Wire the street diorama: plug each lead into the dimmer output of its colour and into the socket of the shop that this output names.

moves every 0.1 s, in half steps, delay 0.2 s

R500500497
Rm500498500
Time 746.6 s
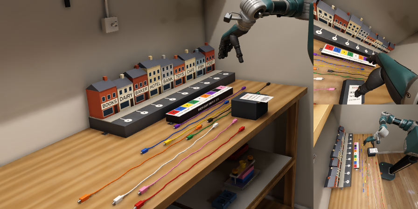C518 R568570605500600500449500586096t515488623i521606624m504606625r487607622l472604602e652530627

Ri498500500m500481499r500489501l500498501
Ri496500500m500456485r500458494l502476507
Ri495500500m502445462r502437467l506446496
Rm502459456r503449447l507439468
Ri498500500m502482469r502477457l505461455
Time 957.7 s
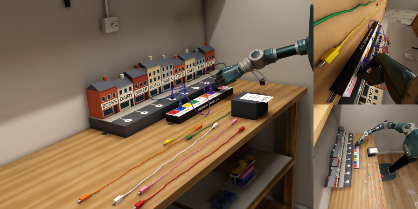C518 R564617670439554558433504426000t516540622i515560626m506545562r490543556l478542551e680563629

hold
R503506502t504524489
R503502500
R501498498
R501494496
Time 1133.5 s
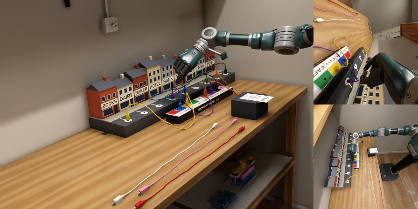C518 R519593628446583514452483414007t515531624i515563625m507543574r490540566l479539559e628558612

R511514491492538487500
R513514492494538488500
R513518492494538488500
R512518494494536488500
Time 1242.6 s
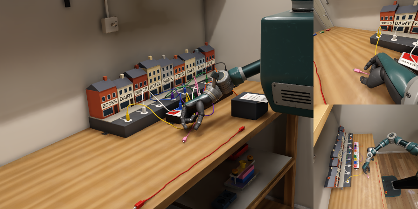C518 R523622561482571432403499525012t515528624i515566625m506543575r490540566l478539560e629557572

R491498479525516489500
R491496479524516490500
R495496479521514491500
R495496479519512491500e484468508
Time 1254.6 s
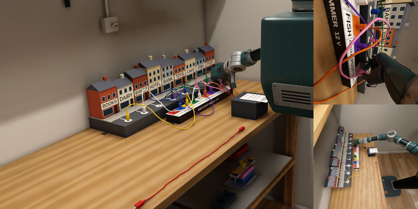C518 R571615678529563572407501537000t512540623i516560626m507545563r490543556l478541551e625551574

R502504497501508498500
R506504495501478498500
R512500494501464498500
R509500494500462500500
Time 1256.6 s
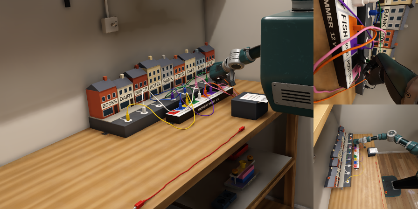C518 R569612678527562573406502533000t510539622i517555623m507544568r490541561l478539554e626548574

R514478491m500500502
R513484492m500500502
R509490491m500500502l501500502
R505494494
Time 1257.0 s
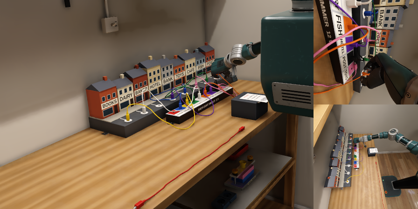C518 R572607677527562573406502533013t515528624i515566625m507544572r490540566l478539557e630546574

Rm500500502
R501496496
hold
R501498496
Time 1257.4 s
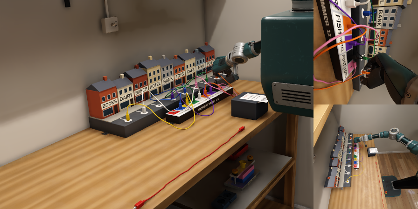C518 R573606677527563573406502533013t515527624i515566625m507544574r490540566l479539559e632545574

hold
hold
R500500497
hold
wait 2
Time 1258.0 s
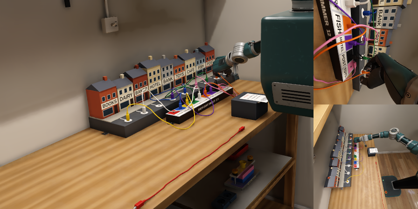C518 R573606677527563573406502533013t515527624i515566625m507544574r490540566l479539559e631545574

R500486493494502505500
R495472489487504508500
R487454481479506512500
R473446468472506514500
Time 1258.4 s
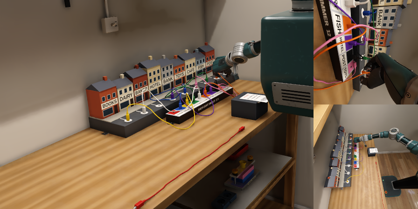C518 R573605677526564572406501533013t515527624i515566625m507544574r490540566l479539559e631544574

R461440455467506518500e496466505
R453438446467506518500e499472502
R447438440467506518500e497482500
R447444437467506518500e492486504
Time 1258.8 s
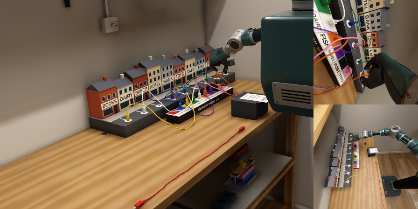C518 R568596671522579558407498537013t515527624i515566625m507544574r490540566l479539559e632538574

R449448441467508518500
R453456446467508518500
R463466456468506517500
R473476468471506516500
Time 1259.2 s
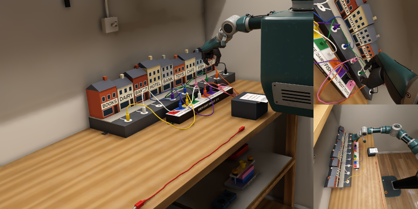C518 R556585659512592537410495542013t515527624i515566625m507544574r490540566l479539559e632534575

R486486482476506512500
R494492491484504508500
hold
R501498496499500502500
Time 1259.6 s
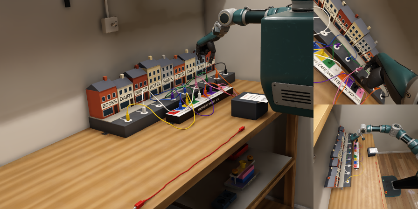C518 R550580652503598517412494547013t515527624i515566625m507544574r490540566l479539559e629533575

R501498496
R501498496500500500500
hold
B500497500
B500491500
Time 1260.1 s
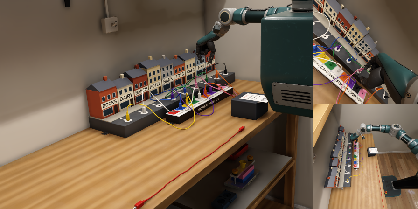C518 R549580651501599514413494548013t515527624i515566625m507544574r490540566l479539559e629533575

B500484500
B500478500
B500473500
B500468500
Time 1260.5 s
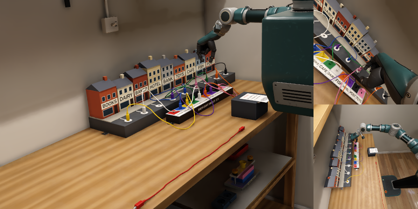C518 R551580653501599514413494548013t515527624i515566625m507544574r490540566l479539559e631533578

B500463500
B500459500
B500456501
B500453501
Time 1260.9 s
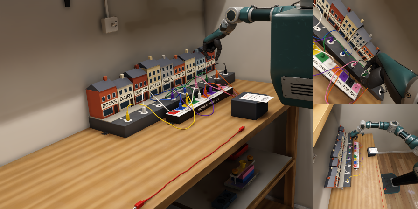C518 R559580664501599514413494548013t515527624i515566625m507544574r490540566l479539559e639533588

B500451500
B500450500
B500450500
B500451500
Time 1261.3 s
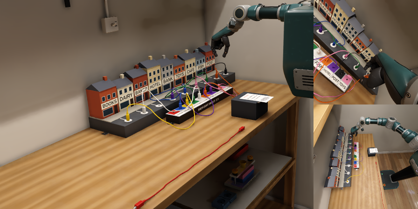C518 R571580679501599514413494548013t515527624i515566625m507544574r490540566l479539559e650533603

B500452500
B500455500
B500457500
B500461500
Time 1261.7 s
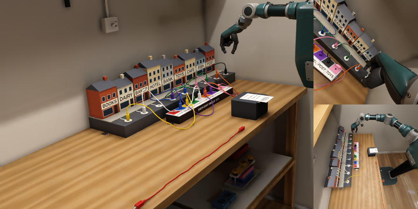C518 R584580695501599514413494548013t515527624i515566625m507544574r490540566l479539559e663533619

B501465500
B501471501
B500476500
B500482500
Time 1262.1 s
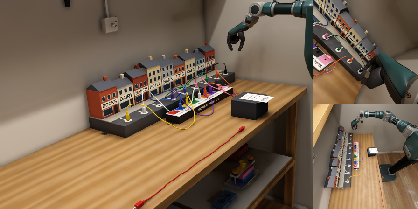C518 R595580708501599514413494548013t515527624i515566625m507544574r490540566l479539559e674533632

B500488500
B500494500
hold
hold
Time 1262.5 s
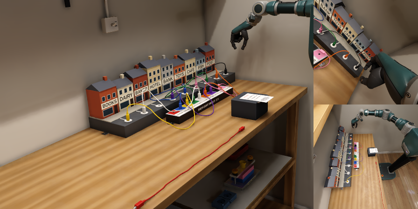C518 R600580714501599514412494548013t515527624i515566625m507544574r490540566l479539559e679533638

hold
hold
R499502494492502504500
R493506490484502508500
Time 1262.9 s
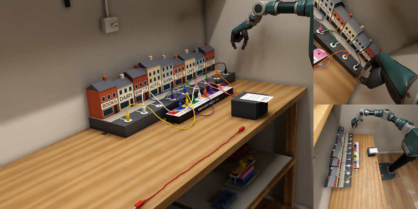C518 R600580714501599514412494548013t515527624i515566625m507544574r490540566l479539559e679533638

R486514482479504512500
R476524472474506516500
R469536460468508517500
R459546451467508518500
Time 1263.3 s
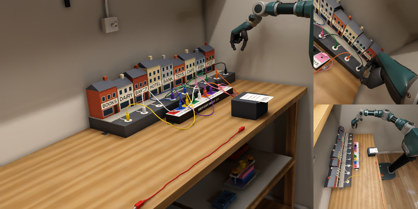C518 R598582712496600505414494550013t515527624i515566625m507544574r490540566l479539559e677534639

R452556443467506518500
R449560441467506518500
R453562442467508518500
R456562445467508518500
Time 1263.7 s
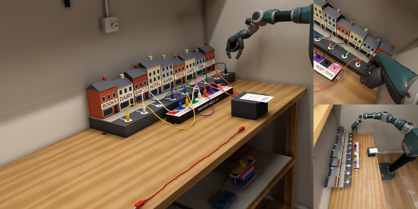C518 R589591703483597482417495555013t515527624i515566625m507544574r490540566l479539559e675540639

R464558454470506518500e474538498
R470548463473506517500
R483534475478506514500
R492522484484504508500
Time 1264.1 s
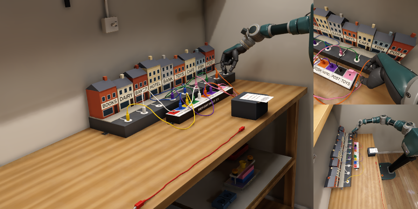C518 R579604692469587462420498560013t515527624i515566625m507544574r490540566l479539559e671547639

R497510493492502504500
hold
hold
hold
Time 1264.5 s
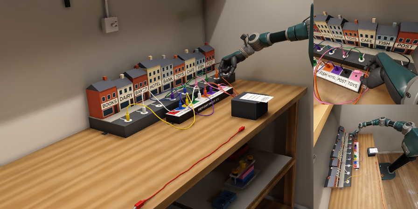C518 R576609688462580453422500563013t515527624i515566625m507544574r490540566l479539559e669552638

hold
hold
R482500487t500501500i500498500
R464506479
R459512475t500503499i500496499m500500498r500500498l500500499
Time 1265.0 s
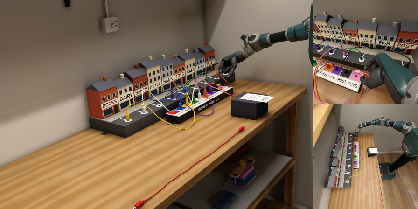C518 R576609688462580453422500563013t515527624i515566625m507544574r490540566l479539559e669552638

R469518482t500503500i500498500m499500500r499500500l500500501
R483524485t500502500i500497500m500500499r500500499l500500499
R493526490t500501500i500498500m500500498r500500498l500500498
R497516493t500498500i500501500m500500501r500500501l500500501
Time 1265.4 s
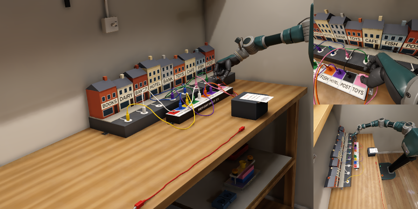C518 R568613684462580453422500562009t515530624i515563625m506544574r490540566l479539559e664554638

Rt500503500i500497499m499500500r500501500l500500501
R501498498t500500501i500501501m500500502r500500502
R502498497t500501500i500498500m500499500r501500500
Rt500502499i501497499m500500498r500500498l501500498
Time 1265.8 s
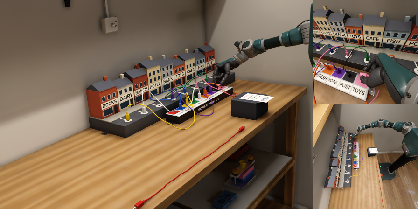C518 R568616684462580453422500563007t515531624i516561625m506544573r490541565l478539559e663556637

Rt499500500i500501500m500500501r500500501l501500500
Rm500500501r500500501l500500501
Rt500499501
hold
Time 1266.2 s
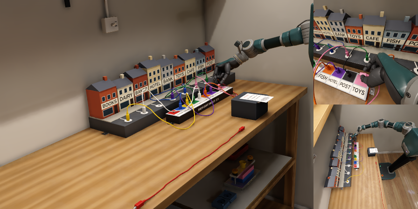C518 R568616684462580453422500563005t515532624i516561625m506543574r490540565l479539559e663556637

R500500497
R500506497
R500512497
R500514497
R500512497
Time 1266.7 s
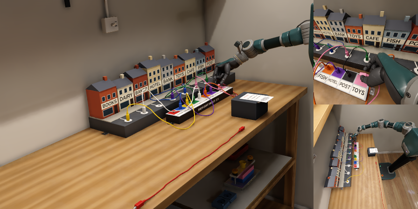C518 R568617684462580453422500563007t515531624i516562625m506543574r490540566l478539560e663556637

hold
hold
hold
R501500496t500505500i500496500
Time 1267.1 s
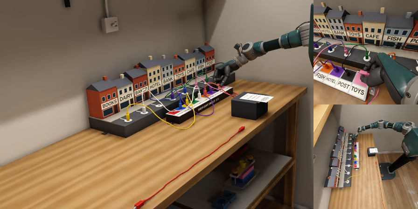C518 R568619684462580453422500563007t515531624i516562625m506543574r490540566l478539560e662558637

R502500494i500495500
Rt499506500i500495500
R504498495t499501500i500498500
Rt500506498i501494498m500500499r500500499l500500499
Rt500508498i501492498m500500497r500500497l501500497
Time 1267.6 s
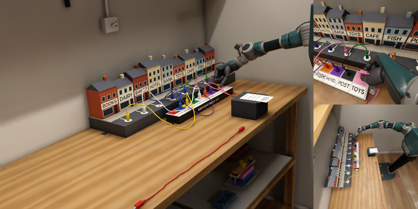C518 R568619684462580453422500563002t516534625i516559626m506543574r490540566l479539560e662558637

Ri501492498
Rt500507498i501494498m500500497r500500497l501500497
Ri501494498m500500497r500500497
Rm500500497l500501498
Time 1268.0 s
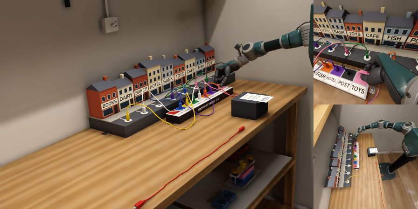C518 R568619684462580453422500563001t516535625i516558626m506543572r491540564l479539557e662558637

Rr499501498
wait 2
R501482496504496501500t500509497i502491497m500500499
R501468496510492503500t500510497i502490497m500500497r500501498l500501498
R502464494519486504500t500510497
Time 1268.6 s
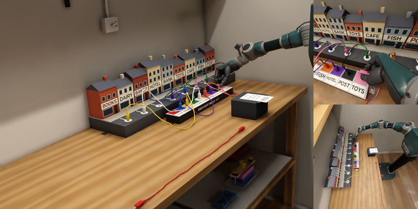C518 R568619684462580453422500563001t516535625i516558626m506544569r490541560l479540555e662558637

R503474492528480506500m500500497r500501497l500501498
R501482491533476506500m500501498l500500498e509494501
R501484491533476506500
R501482491533476506500i501490497m500501498r500501499l500500499
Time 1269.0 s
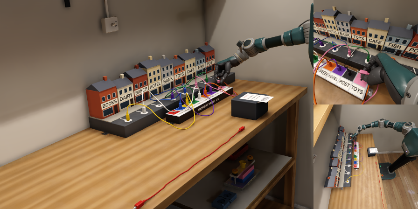C518 R569614683464584460417491554000t516536624i516558626m506544566r490542558l478541553e666556637

R504484491531476505500
R504486491531476505500
R505486489533476506500
R504488488533476506500
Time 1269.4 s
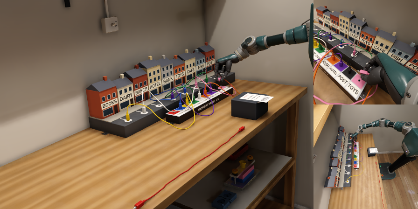C518 R569611683467591474409477535001t516536625i516558626m507545563r490543557l478541551e669555637

R505488489531476508500
R505490489531476508500
R505490489533478506500
R504490488533478506500
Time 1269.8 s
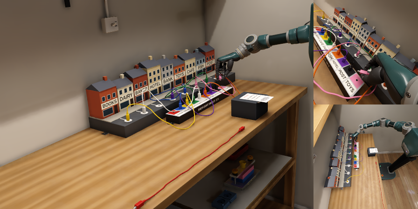C518 R570609682466594490406467512001t516536625i516558626m507545563r490543557l478541551e672555637

R507494487531476505500
R507494490531476505500
R505496489533476506500
R505496489533476506500e510502497
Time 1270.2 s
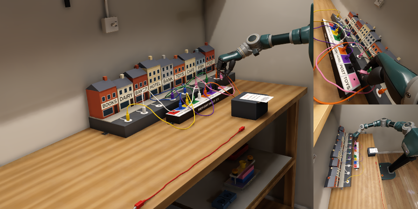C518 R571608681463593506408463489001t516536625i516558626m507545563r490543557l478541551e676556636

R505498489533476506500
R506498492533476506500
R506502492531476505500
R504504491531476505500
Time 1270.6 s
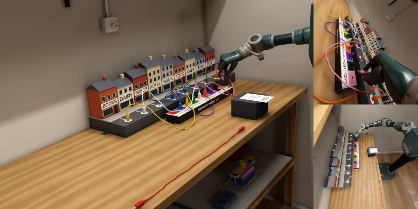C518 R572607680457588520413465465001t516536625i516558626m507545563r490543557l478541551e678557635

R504504491533476506500
R503506492533476506500
R504506495533476506500
R501510496533476506500
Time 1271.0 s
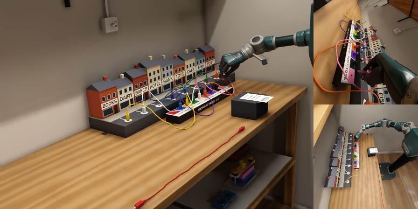C518 R572608679449580531422473443001t516536625i516558626m507545563r490543557l478541551e680559634

R501512496533476506500
R500512497531478505500
R500514497529480504500
R500510497524484505500
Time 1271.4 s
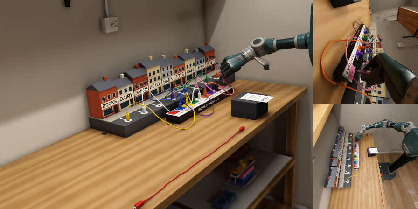C518 R572610679440570539435485426001t516536625i516558626m507545563r490543557l478541551e680562633

R500508497516488505500
R501502498509494501500
hold
hold
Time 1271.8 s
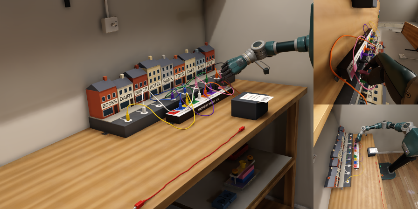C518 R572612679433561543444497417001t516536625i516558626m507545563r490543557l478541551e680565632

hold
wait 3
R500502497501500506500
R501506498503500510500e501512496
R504512498503500510500
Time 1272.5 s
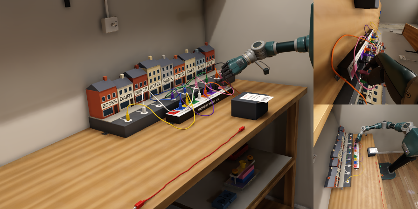C518 R572612679433560543445498416001t516536625i516558626m507545563r490543557l478541551e679565632

R503512500503500507500
R501512498
R500510500
R502506501
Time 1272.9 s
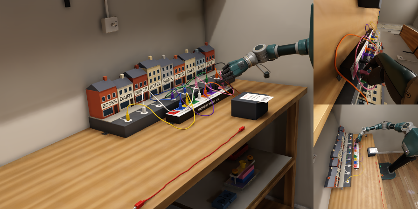C518 R572614680429556543445496416001t516536625i516558626m507545563r490543557l478541551e680567631

R502506501
R501506498
R501504498500500500500t501511497i502489496r500500499
Rt501513496i502487495
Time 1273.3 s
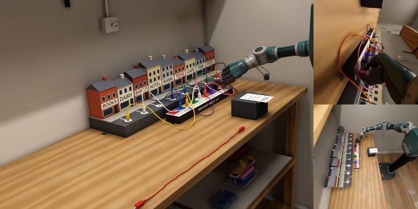C518 R572616680429555544445496416001t515536624i516558626m507545563r490543557l478541551e679569630

Rt502514495i502485494
Rt502516495i503483494
Rt503518494i504481493
Rt503519493i504480492
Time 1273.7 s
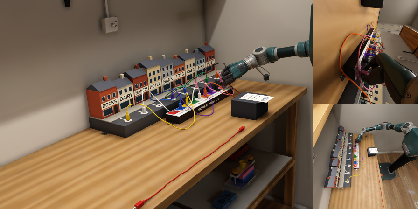C518 R572616680429555544445496416000t514536624i516558626m507545563r490543556l478541551e679569630

Ri503479491
hold
Rt503516495i498482493
Rt503511496i496488495m500500499
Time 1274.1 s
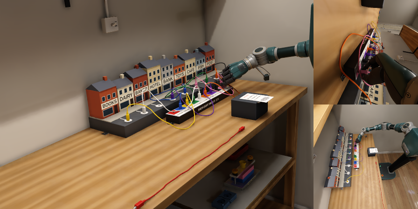C518 R572617680429555544445496416000t513538624i521558626m507545563r490543556l478541551e679569630

Rt504508498i497490497
R500492497
R500486497
R500482497m500500501
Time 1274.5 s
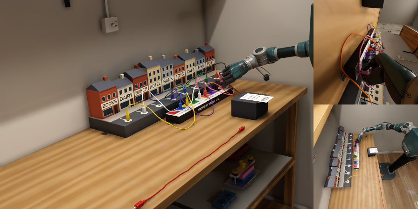C518 R573617680429555544445496416000t512536624i516558626m507545562r490543556l478541551e679569630

R501484496
R501488496
R500494497
hold
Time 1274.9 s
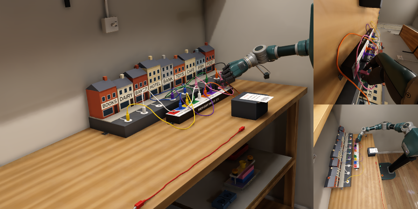C518 R572614680429555544445496416001t514536625i516558626m507545563r490543556l478541551e680568631

hold
hold
R493500493
R484502488t500510497
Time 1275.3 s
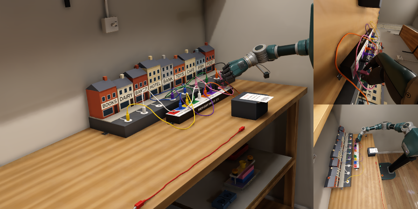C518 R572614680429555544445496416001t514536625i516558626m507545563r490543556l478541551e680568631

R484504488
R490506493
R498508496
R500508497
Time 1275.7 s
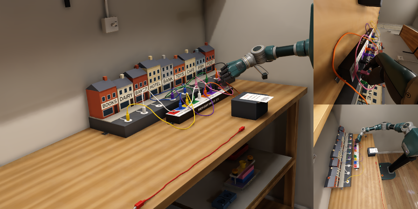C518 R570615679429555543446496416001t514536625i516558626m507545563r490543556l478541551e678568631

hold
hold
hold
hold
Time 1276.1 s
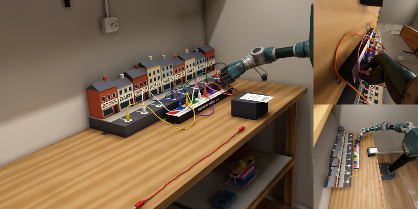C518 R569616679429555543446496416001t514536625i516558626m507545563r490543556l478541551e678570630

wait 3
R504498495e500496503
R506498495e503494502
R507498493
R506500492
R506498492
R505498494
